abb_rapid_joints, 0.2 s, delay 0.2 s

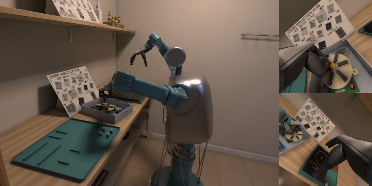R joints 154 36 -85 110 104 -98 75, 425 -121 330, 0 0 -100, 100 0 0, 96, tips 15 -12 123, 21 106 124, 4 106 125. L joints 128 35 -112 110 61 -61 89, 596 108 92, 12 -12 -99, -99 -1 -12, 0, tips 21 -44 80, 17 -47 124, 6 -44 75. Torso joints 191. Base. Camera 79 1102 529, 24 -92 -32, -96 -28 6
T_ROB_R: MoveAbsJ [153.5,36.0,-84.9,109.7,104.2,-98.2,75.2], vmax, fine, tool0;
T_ROB_R: g_MoveTo 96.0;
T_ROB_R: Set_thumb [15.0,-12.0,123.1];
T_ROB_R: Set_index [21.2,105.6,124.3];
T_ROB_R: Set_middle [4.0,106.3,125.3];
T_ROB_L: MoveAbsJ [127.7,35.0,-111.6,110.3,61.3,-61.3,89.2], vmax, fine, tool0;
T_ROB_L: g_MoveTo 0.0;
T_ROB_L: Set_thumb [21.3,-43.9,80.5];
T_ROB_L: Set_index [17.4,-47.5,124.4];
T_ROB_L: Set_middle [5.7,-43.6,74.7];
Set_torso [191.3];
Set_base [0.0,0.0,0.0];

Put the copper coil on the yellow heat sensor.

T_ROB_R: MoveAbsJ [153.5,36.1,-85.0,109.8,104.1,-98.1,75.2], vmax, fine, tool0;
T_ROB_L: MoveAbsJ [127.7,34.9,-111.6,110.3,61.3,-61.3,89.2], vmax, fine, tool0;
T_ROB_L: Set_thumb [22.1,-44.8,81.2];
T_ROB_L: Set_index [17.4,-47.4,124.8];
T_ROB_L: Set_middle [5.7,-43.5,74.6];
Set_base [10.1,-3.2,-5.2];
